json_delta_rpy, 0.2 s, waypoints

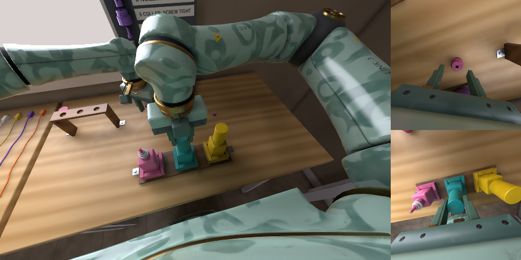R 340 -29 147, 0 0 -100, -1 -100 0, 34. L 556 70 61, 1 0 -100, 55 83 0, 53. Base. Camera 159 -19 444, 55 -14 -82, -25 -97 0

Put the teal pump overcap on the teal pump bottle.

{"right": {"position": {"x": -0.3, "y": 0.2, "z": 1.5}, "rotation": {"roll": -0.1, "pitch": 0.1, "yaw": 0.0}, "grip": 0.22}, "left": {"position": {"x": 0.3, "y": -0.1, "z": -0.4}}}
